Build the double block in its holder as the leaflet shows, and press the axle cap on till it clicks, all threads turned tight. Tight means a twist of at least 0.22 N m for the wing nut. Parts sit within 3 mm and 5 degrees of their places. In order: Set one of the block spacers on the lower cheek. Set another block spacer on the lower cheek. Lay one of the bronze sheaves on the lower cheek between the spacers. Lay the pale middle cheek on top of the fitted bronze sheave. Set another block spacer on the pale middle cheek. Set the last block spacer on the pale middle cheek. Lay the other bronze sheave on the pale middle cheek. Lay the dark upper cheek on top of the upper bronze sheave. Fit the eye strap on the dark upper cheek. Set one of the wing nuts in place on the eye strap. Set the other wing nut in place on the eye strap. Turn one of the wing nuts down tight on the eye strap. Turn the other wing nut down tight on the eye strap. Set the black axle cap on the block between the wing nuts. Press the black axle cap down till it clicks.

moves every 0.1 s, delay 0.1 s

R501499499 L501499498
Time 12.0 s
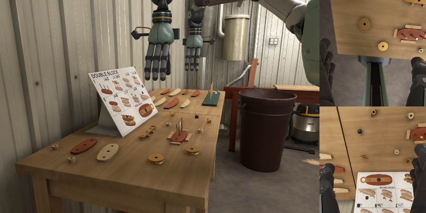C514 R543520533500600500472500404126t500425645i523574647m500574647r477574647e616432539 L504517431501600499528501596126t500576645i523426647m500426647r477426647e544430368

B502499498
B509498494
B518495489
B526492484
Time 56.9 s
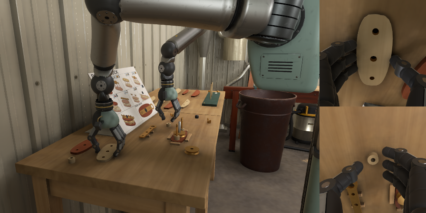C514 R512578512504600499596496471032t500475645i523524647m500524647r477524647e563463542 L455585437502600500401502511055t500538645i523466646m500466647r477467647e477473378

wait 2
L503492500
L506481501
L514469506500501500500
L526464511500502500500
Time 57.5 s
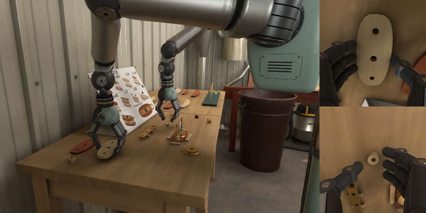C514 R511578512504600499596496471032t500475645i523524647m500524647r477524647e563463542 L458578438502600500401502512055t500538645i523466647m500465647r477467647e477469376

L540470517500503500500
L549481521499504500500e501487517
L552487524499504500500
L554489525500504499500
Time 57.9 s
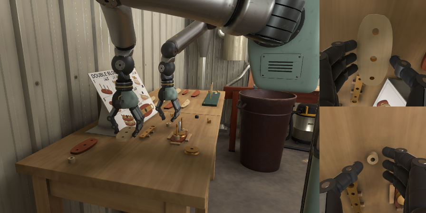C514 R512578512504600499596496471032t500475645i523524647m500524647r477524647e563463542 L478568447501600499401502517055t500538645i523466647m500465647r477467647e478463381

L554490523500504499500
L553490522500504500500
L553490523500504500500e504493535
L555489524500504499500e506493539
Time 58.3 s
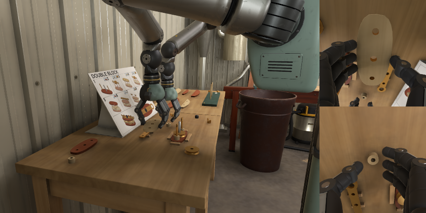C514 R512578512504600499596496471032t500475645i523524647m500524647r477524647e563463542 L501564457501600499403502523055t500538645i523466647m500465647r477467647e479461394

L555489523500504499500e508495540
L554490523500504499500e511495542
L550491521500504500500
L545493519500504500500
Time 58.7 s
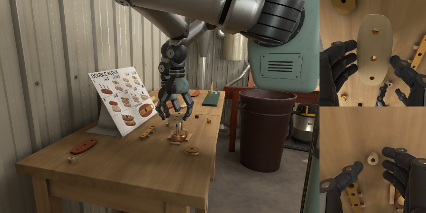C514 R512578512504600499596496471032t500475645i523524647m500524647r477524647e563463542 L524560467502600499404502529055t500538645i523466647m500465647r477467647e484458413

L533498514
L521503508500501499500
L510503503501501499500
hold
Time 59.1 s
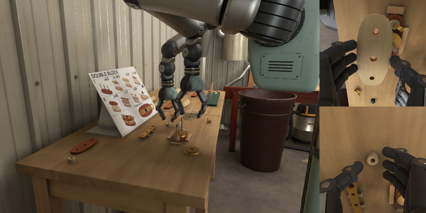C514 R512578512504600499596496471032t500475645i523524647m500524647r477524647e563463542 L534560471502600499405502531055t500538645i523466647m500465647r477467647e488459421

hold
hold
hold
hold
hold
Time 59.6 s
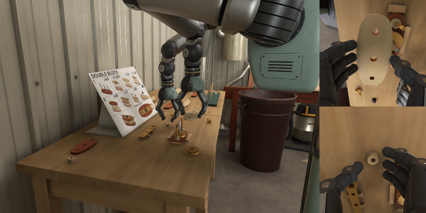C514 R512578512504600499596496471032t500475645i523524647m500524647r477524647e563463542 L534560471502600499405502532055t500538645i523466647m500465647r477467647e488459421

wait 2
R501505498 L491502501
R501512497 L481504505500501501500
R501515498 L475506507
R500513499 L474507508500501501500
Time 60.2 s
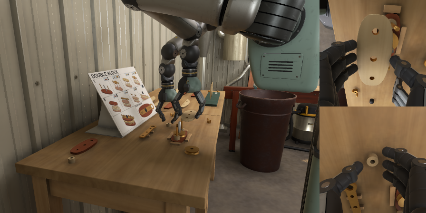C514 R512581511504600499596496471032t500475645i523524647m500524647r477524647e563465542 L530561472502600499405502532055t500538645i523466647m500465647r477467647e487460420

R500507499 L483509505
L494511502
L500511500501500501500e501504504
L502508499e501502503
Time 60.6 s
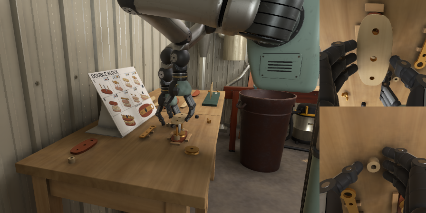C514 R512585511504600499596495471032t500475645i523524647m500524647r477524647e562468542 L522566475501600499406502533055t500538645i523466647m500465647r477467647e486463419

L501504499e500502501
Lt500496500i500503500m500503500r500502500e500503501
Lt500497500i500503500m500503500r500503500
Lt500497500i500504500
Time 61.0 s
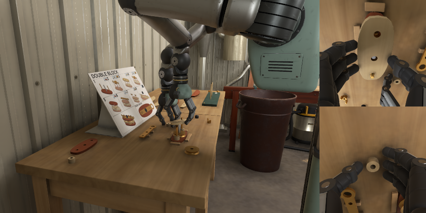C514 R512584511504600499596496471032t500475645i523524647m500524647r477524647e562468542 L522568475501600500406501533048t500533644i523468647m500467647r477470646e486463420

Lt500497500m500503500r500503500
hold
Rt500504500i500496500m500496500r500496500 L500497499i500504499m500503499
R501500499t500507500i500493500m500492500r500493500 L499491499t500498499
Rt500505500m500494500 L502487499t500496499i500505499m500504499r500504499
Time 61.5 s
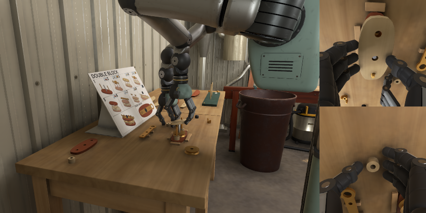C514 R512585511504600499596496471030t500475645i523523647m500523647r477523647e562468542 L522568475501600500406501533044t500531644i523470647m500469647r477471646e486463420

R501500499t500505500i500495500m500494500r500495500 L507486497m500504500r500504500
Rt500505500i500495500m500495500r500495500 L513488495499500500500r500503500
Rt500501500i500499500m500499500r500499500 L511493496t500497500i500503500m500503500r500503500
Rt500504498i500499499m500498498r500499499 Lt500501502i500500501m500501501r500499501
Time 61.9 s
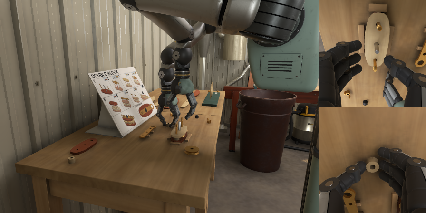C514 R512585511504600499596496471018t500481645i523515647m500517647r477515647e562468542 L525562473501600499406501533036t500527644i523474646m500473646r477476646e487459420

Rt500505498i500499499m500497498r500499499 Lt500501501r500500501
Rt500506498i500498499m500495498r500498499
R501492499 L497495497m500501500r500501500
R502482498t500504499m500494499 L492489494t500496499i500502499m500503499r500502499
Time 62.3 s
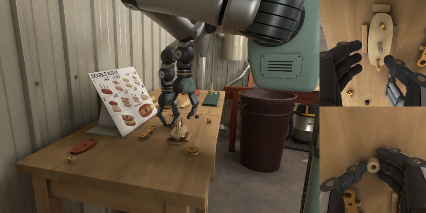C514 R512585511504600499596495471017t500483644i523514646m500517647r477514646e562467542 L525562473501600499406501533036t500528645i523474647m500474647r477476647e486459419

R505470492i500499500r500499500 L481490488t500498500i500502500m500502500r500501500
R510462484 L468496480i500501500m500502500r500501500
R516461474 L458502475t500501500m500501500r500499500
R522465464 L452506473t500500501m500500499
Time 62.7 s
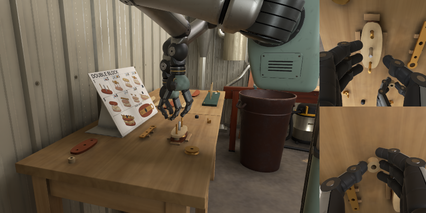C514 R515571507504600499596496471017t500483645i523513646m500517647r477513646e565458543 L514559467501600499406501533032t500526645i523475646m500476647r477477647e482458406

R524471461e501481493 L451508473i500501500m500500499e491504461
R524476462e499483491 L451508473500500500500t500499500m500499500e494503464
R521485470 L452508473m500500501e496504467
R515494479 L453508474500500500500
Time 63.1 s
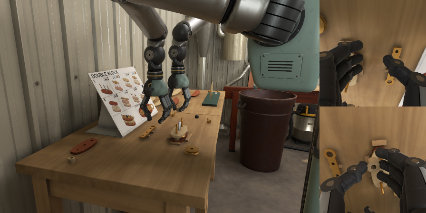C514 R525559490504600499596496471017t500483645i523513646m500517647r477513646e566451539 L493563456502600499406502533032t500526645i523476646m500476646r477476647e479460389

R508498489 L452508474
R503500497 L452508474499500500500
L452508473
L454507474500500500500
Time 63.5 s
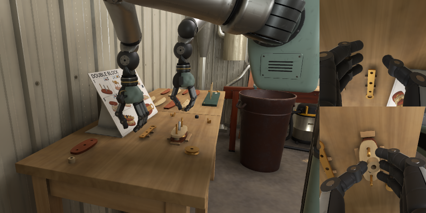C514 R527559486504600499596496471017t500483645i523513646m500517647r477513646e565451539 L471567444503600499406503533031t500525645i523476646m500476647r477476647e478463378

L454507474e500504492
L453507474e499509494
R501499500 L453507475500500500500e497516499
L453508474e497514504
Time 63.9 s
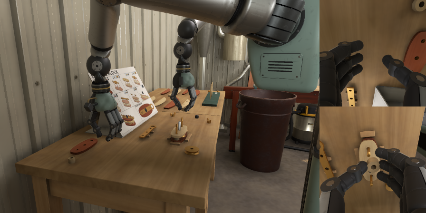C514 R527559486504600499596496471017t500483645i523513646m500517647r477513646e565451539 L449571432504600499406504533031t500525645i523476646m500476647r477476647e478467374

L456508476
L460509477e497515512
L471511483499500501500e497517512
L484512491
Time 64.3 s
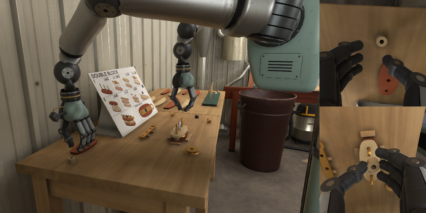C514 R527559486504600499596496471017t500483645i523513646m500517647r477513646e565451539 L430575422505600499406505533031t500525645i523476646m500476647r477476647e477473377

Rm500493498 L494508496
L499502499
hold
hold
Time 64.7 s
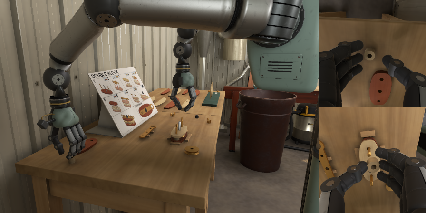C514 R527559486504600499596496471017t500483645i523513646m500517647r477513646e565451539 L427578420504600499406504533031t500525645i523476646m500476647r477476647e477474378

hold
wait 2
L503498501
hold
hold
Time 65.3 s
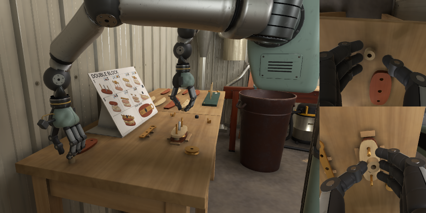C514 R527559486504600499596496471017t500483645i523513646m500517647r477513646e565451539 L427578421504600499406504533031t500525645i523476646m500476647r477476647e477474378

hold
R498508501499500499500 L505504502500499500500
R495515502499500497500 L507510503
R496517502 L505513502
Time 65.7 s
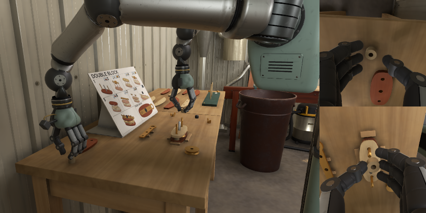C514 R526562486507600498595493471017t500483645i523513646m500517647r477513646e563454538 L428580421504600499405504532031t500525645i523476646m500476647r477476647e477475378

R499514501 L502512501
R501511500 L502507500
R502509500500500500500
R502505500
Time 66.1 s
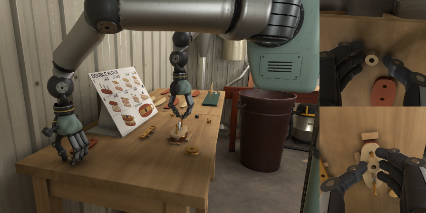C514 R525568486507600498595492471017t500483645i523513646m500517647r477513646e561457537 L429584421504600499405504532031t500525645i523476646m500476647r477476647e476478379

hold
hold
R501509501 Lt500499500i500501500m500503500r500502500
R501517501 L502499500t500495500i500505500m500506500r500505500
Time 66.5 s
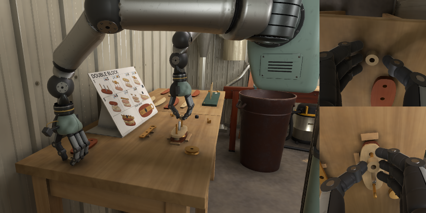C514 R525570486508600498595492471017t500483645i523513646m500517647r477513646e561459537 L429584421504600499405504532031t500525645i523476646m500477647r477476647e476477379

R501519500 Lt500492500i500508500r500508500
R501515500 Lt500490500m500506500r500505500
R502509500 Lt500495500i500505500m500506500r500505500
L502499500t500498500i500504500m500502500r500505500
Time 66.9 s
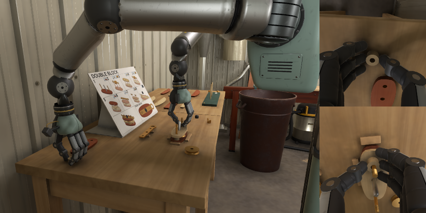C514 R525577486508600498595492471017t500483645i523513646m500517647r477513646e559463537 L429584421504600499405504532018t500518645i523484646m500482647r477483647e476478379

Lt500498499i500501500m500503499r500501500
Lt500495498i500501499m500504498r500501499
hold
Lt500494498i500502499m500506498r500502499
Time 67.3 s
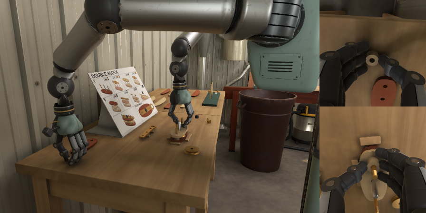C514 R525577486507600498595492471017t500483645i523513646m500517647r477513646e559464537 L429584421504600499405504532017t500517645i523486646m500482647r477485646e476478379

hold
Li500501500
Rt500502499m500494498 L502497501t500496499
Rt500501500m500498499 L504490502
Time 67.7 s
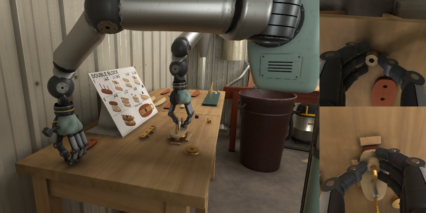C514 R525577486507600498595492471017t500483645i523513646m500517647r477513646e559464537 L429584422504600499405504532016t500516644i523487646m500482647r477486645e476477379

R501500501t500499500m500501500 L509482504
Ri500501500r500501500 L523478510
R502498500t500499500i500502500m500501500r500502500 L536478516500500499500
R502491500t500498500m500501500 L545481521
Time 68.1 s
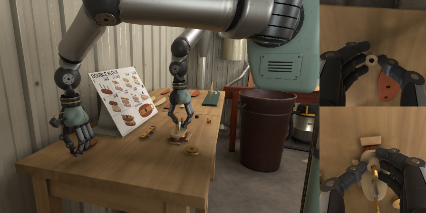C514 R525576486507600498595492471019t500482645i523514646m500519647r477514646e559463537 L438576426504600499405504532017t500517645i523487646m500482647r477487645e477472374

R501483500t500496500i500504500m500503500r500504500e503487500 L550485523
R501474501t500493500i500508500m500506499r500508500e506481501 L552487524
R502467503t500490500i500511501m500508499r500511501e509479502 L552487524
R505469515500500501500t500489500i500513501m500510500r500513501e517480510 L552487524
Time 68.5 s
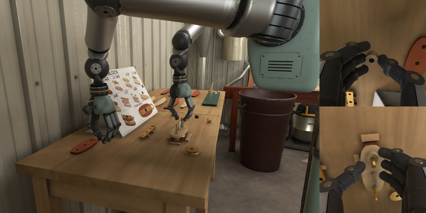C514 R525566487507600498595493471031t500476645i523521646m500524647r477521646e562456538 L460570436504600499405504532017t500517645i523487646m500482647r477487645e478469372

R509475528500501502500t500488500i500513501m500511500r500513501 L552486524
R511482535500501502500t500488500i500513500m500511500r500513500 L552486525e500488519
R511490534500501502500t500490500i500510500m500509500r500510500 L552487524e501482524
R508498525 L552487523e501486526
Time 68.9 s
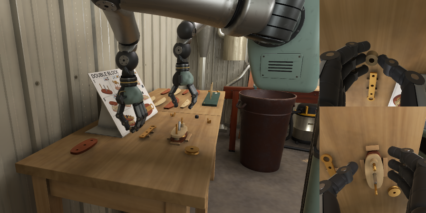C514 R529558501504600498595495469056t500463645i523536647m500536647r477536647e574450547 L482564446504600498405504532017t500517645i523487646m500482647r477487645e478464380

R504504514501501501500 L551487523e501491528
R502505505 L551488523e502493532
L550488523e505488535
L548488522e509481537
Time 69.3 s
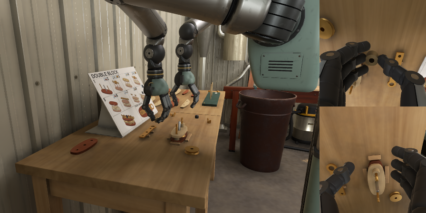C514 R530559504503600499595496469061t500460645i523539647m500539647r477539647e576451549 L504559456504600498405504532017t500517645i523487646m500482647r477487645e480459394

L544491519e509487534
L533497514e506497526
R501499500 L521502509
L510502504
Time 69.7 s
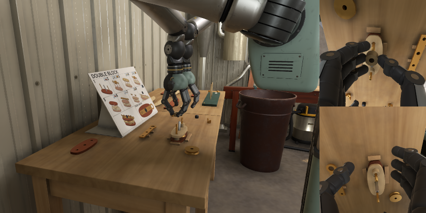C514 R530559505503600499595496469062t500460645i523539647m500539647r477539647e576451549 L519558463504600498405504532017t500517645i523487646m500482647r477487645e483456406

L503501500501501499500
hold
hold
hold
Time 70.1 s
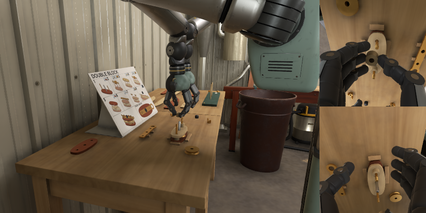C514 R530559505503600499595496469062t500460645i523539647m500539647r477539647e576451549 L520558463505600499406505533017t500517645i523487646m500482647r477487645e483456406

hold
hold
L499500499
hold
hold
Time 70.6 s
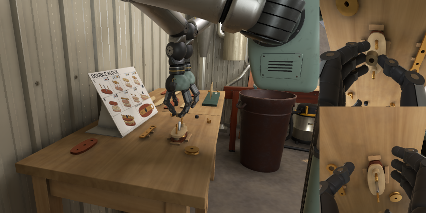C514 R530559505503600499595496469062t500460645i523539647m500539647r477539647e576451549 L519558463505600499406505533017t500517645i523487646m500482647r477487645e482457406

hold
L498507500
L495514501499499500500
L496515501
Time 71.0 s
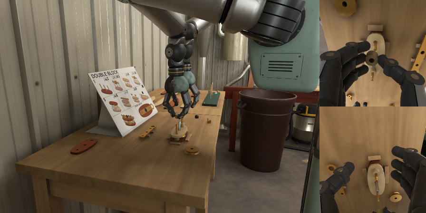C514 R530559505503600499595496469062t500460645i523539647m500539647r477539647e576451549 L518561464505600498406505532017t500517645i523487646m500482647r477487645e482459407

L499514500
L501511499
L501509499
hold
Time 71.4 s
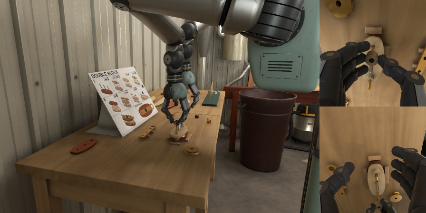C514 R530559505503600499595496469062t500460645i523539647m500539647r477539647e576451549 L517567464505600498405506532017t500517645i523487646m500482647r477487645e482462408

hold
hold
L501509500
L501518500
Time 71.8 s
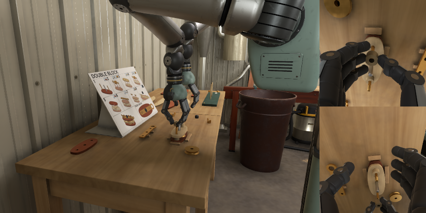C514 R530559505503600499595496469062t500460645i523539647m500539647r477539647e576451549 L517568464505600498405505532017t500517645i523487646m500482647r477487645e482463408

L501519499
L501516499
L501509499
hold
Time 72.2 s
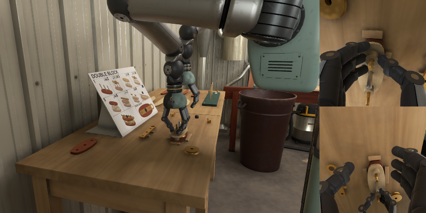C514 R530559505503600499595496469062t500460645i523539647m500539647r477539647e576451549 L517576464505600498405506532017t500517645i523487646m500482647r477487645e481469410

hold
hold
hold
R500499499 L500500500t500498499m500504499
R500498499 Lt500499500m500501500
